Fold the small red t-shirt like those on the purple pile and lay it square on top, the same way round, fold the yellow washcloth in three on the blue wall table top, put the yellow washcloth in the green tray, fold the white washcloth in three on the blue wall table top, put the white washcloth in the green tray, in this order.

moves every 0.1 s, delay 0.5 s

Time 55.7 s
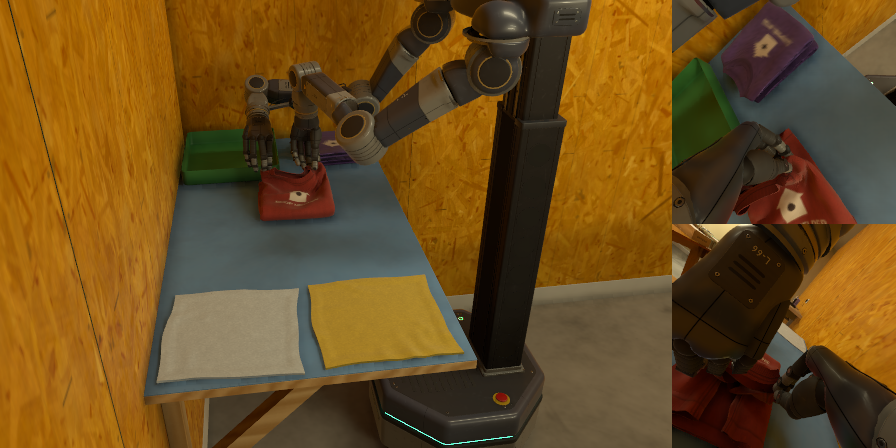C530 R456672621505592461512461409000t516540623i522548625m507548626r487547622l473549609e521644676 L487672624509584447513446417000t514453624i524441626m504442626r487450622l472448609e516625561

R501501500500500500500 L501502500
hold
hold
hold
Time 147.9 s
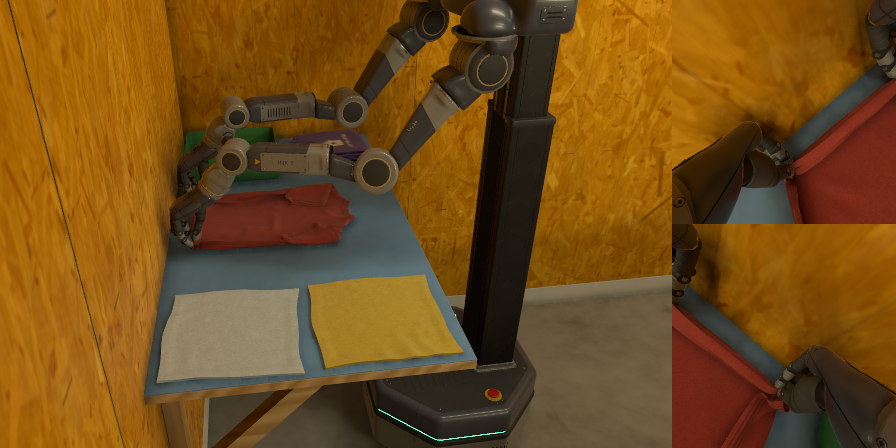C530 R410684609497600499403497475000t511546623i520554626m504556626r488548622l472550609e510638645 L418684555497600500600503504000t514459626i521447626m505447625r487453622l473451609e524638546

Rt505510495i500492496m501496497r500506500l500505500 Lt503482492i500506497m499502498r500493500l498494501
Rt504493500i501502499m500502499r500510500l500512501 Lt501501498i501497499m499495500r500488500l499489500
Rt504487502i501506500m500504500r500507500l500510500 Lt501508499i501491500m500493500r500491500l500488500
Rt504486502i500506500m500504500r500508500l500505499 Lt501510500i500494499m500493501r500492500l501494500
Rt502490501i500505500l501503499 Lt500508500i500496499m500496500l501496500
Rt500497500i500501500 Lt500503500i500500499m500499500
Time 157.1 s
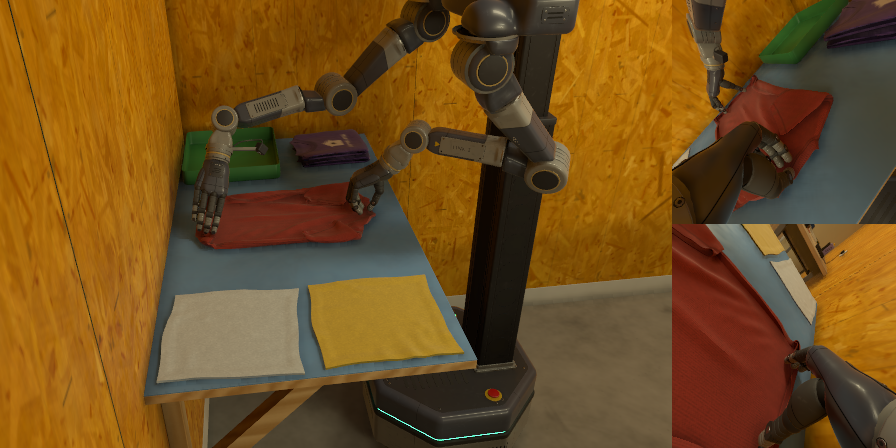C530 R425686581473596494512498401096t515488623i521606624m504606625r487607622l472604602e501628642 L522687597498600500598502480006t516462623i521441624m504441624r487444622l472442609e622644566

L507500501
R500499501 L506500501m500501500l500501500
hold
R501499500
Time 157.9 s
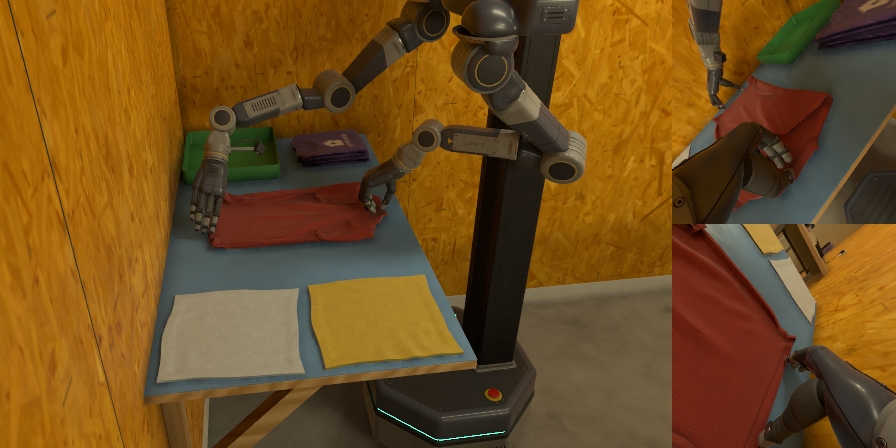C530 R424686581473596495512498401096t515488623i521606624m504606625r487607622l472604602e500626641 L528687598498600500598502480008t515464624i521441625m504442625r487446622l472444609e628639565

R503493500t500511501i500484501m500488500r500488500l500491504 L501495500500500501500t500504501i500498501m500497501r500497500l500497500
R505487498499501500500t500511501m500487500l500492504 L500489500500500502500t500508501i500494501m500493501r500492500l499490500
R507483497t500512500i500488500m500488500r500489500 L499484499501500503500t500510500i500491500m500490500r500487500l500490500
R508481495500501500500t499511500i500488500m500488500r500489500l501492503 L499482497501500503500m500492500r501491500l500492500
R507483493500502500500t499512500i500488500m500488500r500488500l501485503 L498484495501500504500r500492500l501492500
R508486490499503500500t500512500i500488500m500488500r500488500l500482502 L497486494501501504500m500498500
R509489488499504500500t500511500i500489500m500488500r500488500l500487500 L495488493501502505500
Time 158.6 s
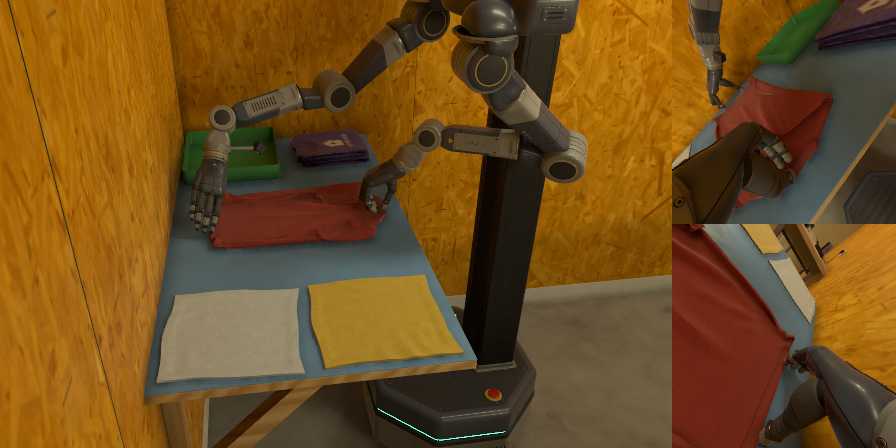C530 R425684581473596494511497401086t516495625i521594626m504598625r487598622l472598605e501628642 L528685598497600501598503480012t515467624i521439625m504440626r487444622l472442609e628639565

R509491486499505500500t500510500i500495500m500489500r500488500l500491500 L494491491501502505500
R509492483499505500500t500509500i500496500m500495500r500495500 L494492488501502505500
R509493480499505500500t500503500m500497500r500496500 L492493485501502505500
R508494478499506500500t500503500 L491494483501503505500
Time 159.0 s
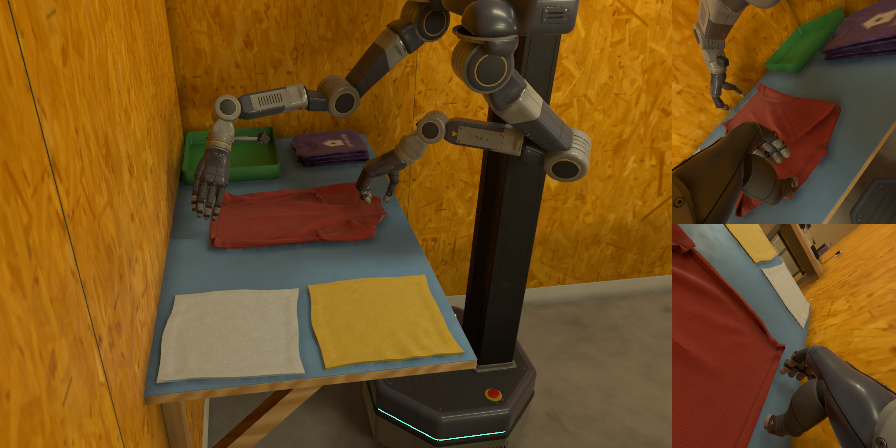C530 R427677578473596494509497400056t515510624i521579625m504582625r487584622l473584609e504631642 L526678596492600502598508480029t515475624i521431625m504431626r488432622l472430609e629638563

R509496477499505500500t500503500i500498500m500498500r500498500 L490495482501503505500
R508495477498504500500t500502500i499500500m500499500 L490496482501502504500
R508497478499504500500i500501500 L490497482501501504500
R507498480499504500500i500501500 L490498484500501504500
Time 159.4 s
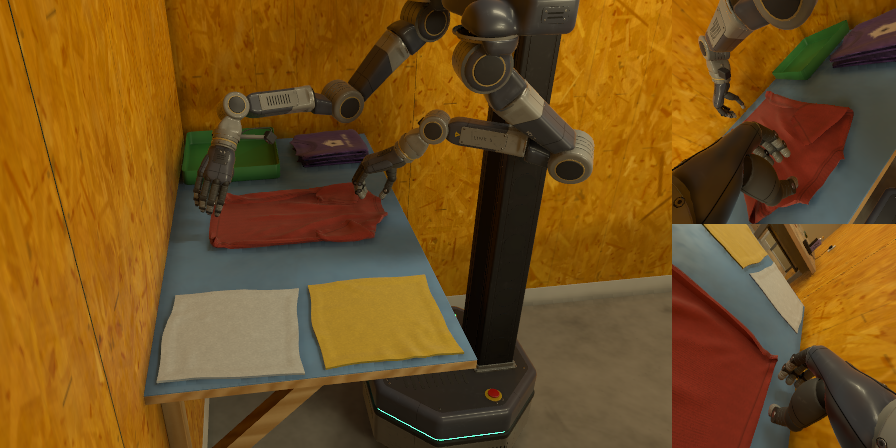C530 R432672570473596495500495400033t515522625i521570625m504571625r487572622l473572609e506633640 L523674590484599504596517477030t515475624i521431625m504431625r487430622l473428609e630637559

R506499483499503500500 L492499486500501503500
R504499491 L496499492
R502499498
L501500500
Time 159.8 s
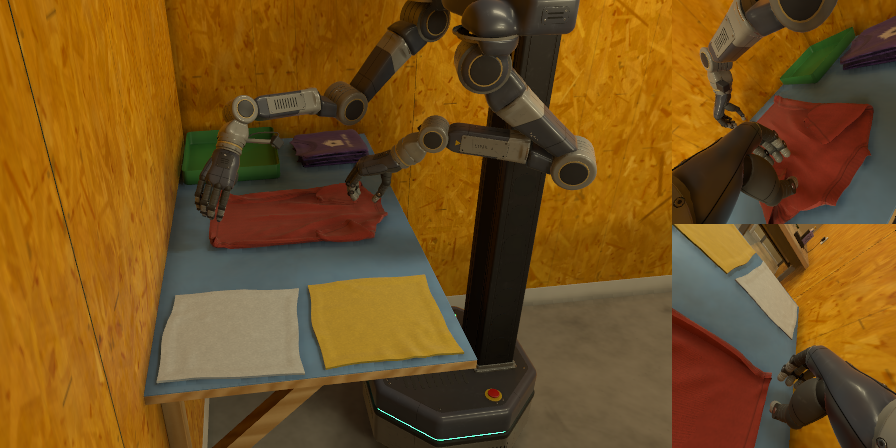C530 R434671561473596495494493400030t515524625i521569625m504569625r487570622l473572609e508632635 L518672583479597507594522474030t515475624i521431625m504431625r487430622l473428609e628638553

hold
hold
hold
hold
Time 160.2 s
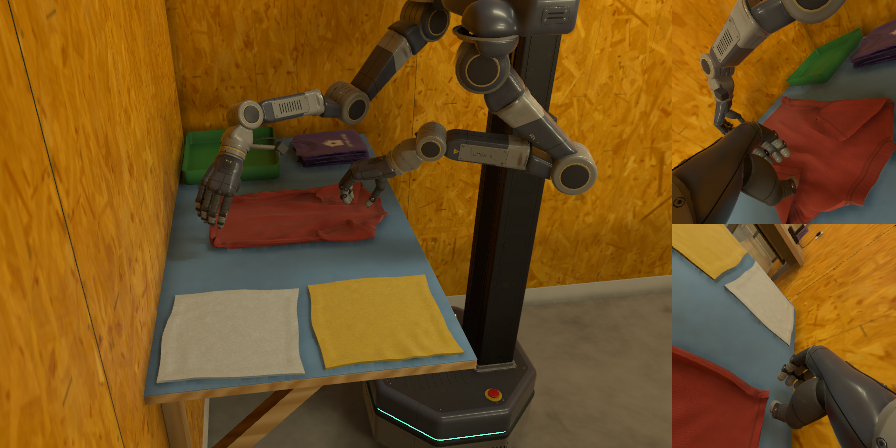C530 R436671555473596496490493401030t515524625i521570625m504569625r487570622l473572609e508631632 L515672578475597508593526473030t515475624i521431625m504431625r487430622l473428609e627639551

R501502500 L498501499500500499500
R501506500501499499500 L496502497499499497500
R501508499501498498500 L495504496499498496500
R501509499500498498500 L494506495499497496500
R501511499501498498500 L494507495499496496500
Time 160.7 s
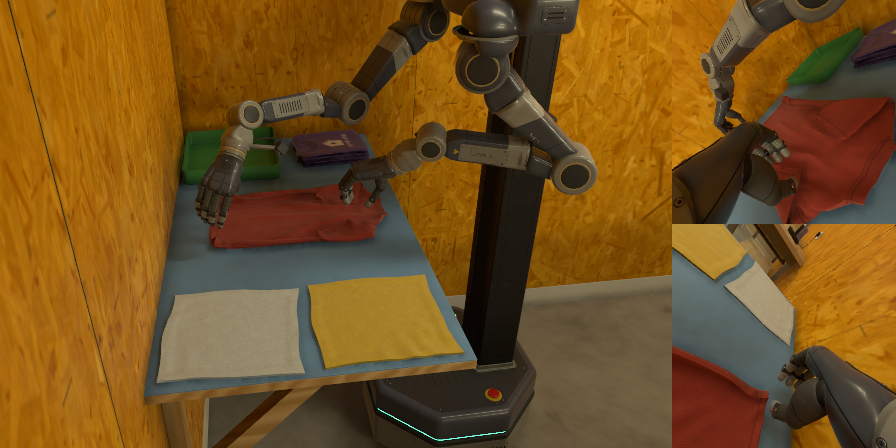C530 R436671555473596496490493401030t515524625i521570625m504569625r487570622l473572609e508631632 L515672578476597507593525473030t515475624i521431625m504431625r487430622l473428609e627639551

R501511500501498498500 L495509495498496495500
R501511500500498498500 L495511497498497495500
R501512500500498499500 L496511498499498496500
R501511500501498499500 L498513498499499497500
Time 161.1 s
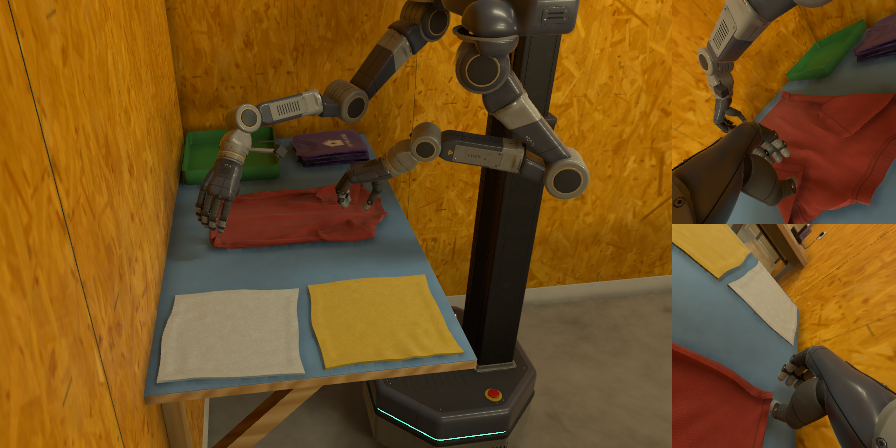C530 R436675554475597496492494400030t515524625i521570625m504569625r487570622l473572609e507629631 L513674576480598506595520475030t515475624i521431625m504431625r487430622l473428609e622644552

R501510500501498499500 L499514499499499498500
R501508500 L499513500
R502507501500499500500 L500511500500500500500
L501507500
